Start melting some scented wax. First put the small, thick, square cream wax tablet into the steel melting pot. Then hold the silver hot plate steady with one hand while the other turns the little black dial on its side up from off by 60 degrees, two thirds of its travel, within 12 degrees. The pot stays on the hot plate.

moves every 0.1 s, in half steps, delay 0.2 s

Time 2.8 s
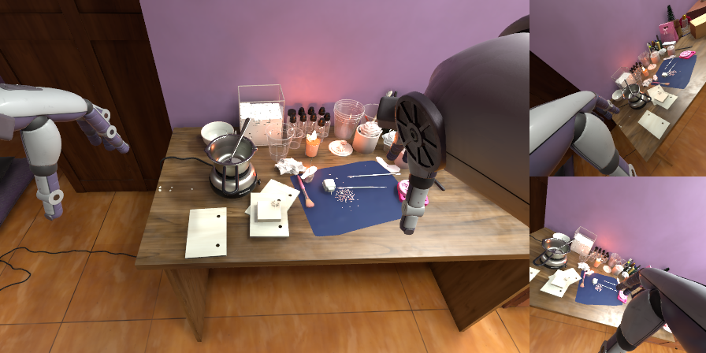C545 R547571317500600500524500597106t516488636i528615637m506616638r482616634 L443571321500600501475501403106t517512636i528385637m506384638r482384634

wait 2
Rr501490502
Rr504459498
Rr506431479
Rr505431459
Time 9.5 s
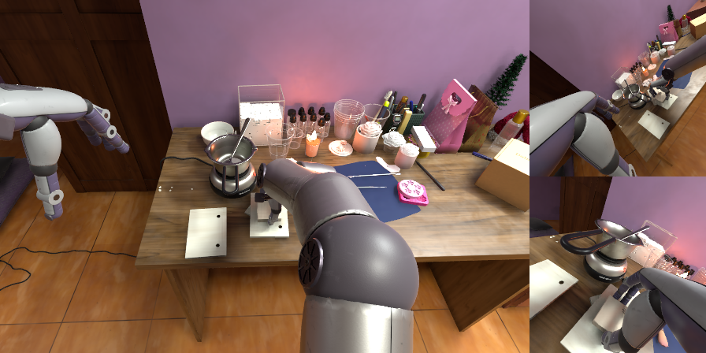C545 R505650370483598499482498598056t516514637i526588638m505586638r489528578 L443571321500600501475501403106t517512636i528385637m505384638r482384634

R502482500r500500495 L498508519499500494500
R502460500 L495518540497498488500
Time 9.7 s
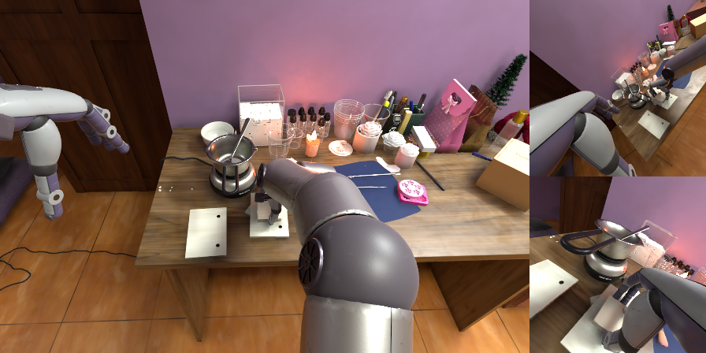C545 R505650370483598499482498598056t516514637i526588638m506586638r489528575 L443571321500600501475501403106t517512636i528385637m506384638r482384634

R504432501503496497500 L494530563496496481500
R504408501507492496500 L492540582496496474500
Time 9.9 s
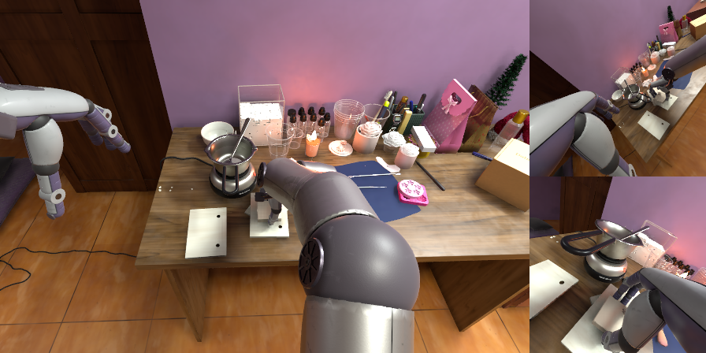C545 R505649370483598499482498598056t516514637i526588638m505585638r489527573 L443572323502600500475501403106t517512636i528385637m506384638r482384634

R504398499511490495500 L490546592496494472500
R504394499515488493500 L490548599495494470500
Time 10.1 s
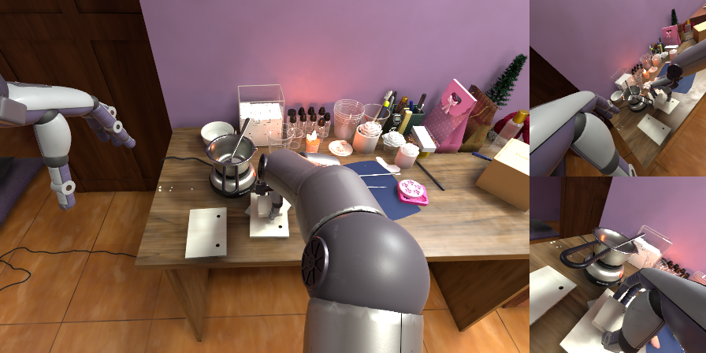C545 R505642370483599500480497598056t516514637i526588638m505585638r489528571 L442575329509600498476501403106t517512636i528385637m505384638r482384634

R500394502518486490500 L489548603495494470500
R492400508523482491500 L488548601497494470500
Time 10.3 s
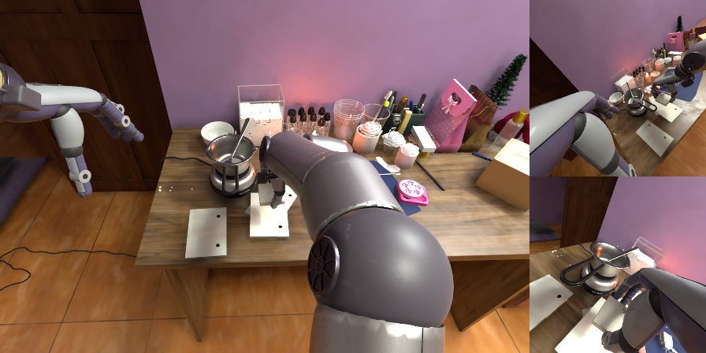C545 R506628370486599505476492597056t516514637i526588638m506585638r489528571 L442581342522597496479501402106t517512636i528385637m506384638r482384634

R478422519524480490500 L489550603497494470500
R464446531526480488500 L489550603495494470500
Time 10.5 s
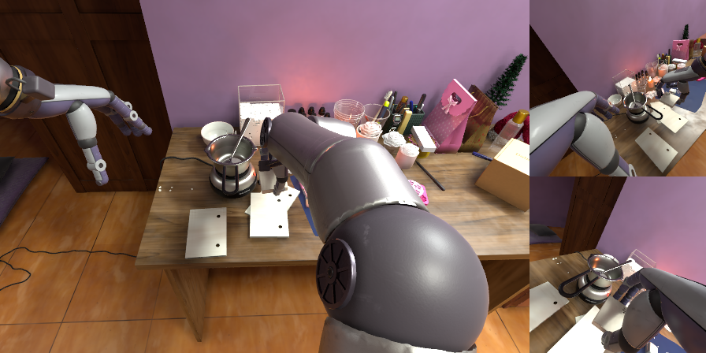C545 R506619370489599509471488595056t516514637i526588638m506585638r489528571 L441585350530595495480501402106t517512636i528385637m505384638r482384634

R452472540526480488500 L490550601495494470500
R446490543526480488500 L492550598495494470500
